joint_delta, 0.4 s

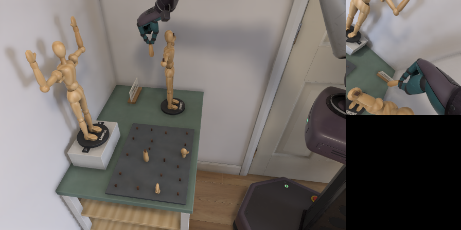R joints -5 43 5 58 -8 37 -15, 764 95 356, 12 -22 -97, 92 40 3, 0, tips 15 38 125, 16 55 126, 6 44 67, -10 41 59, -21 41 54. Torso joints 680. Camera 218 763 745, 41 -62 -67, -84 -55 -1

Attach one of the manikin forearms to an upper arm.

R617488554442549564382500t501508498i501493498m500500500r500500500l500500500
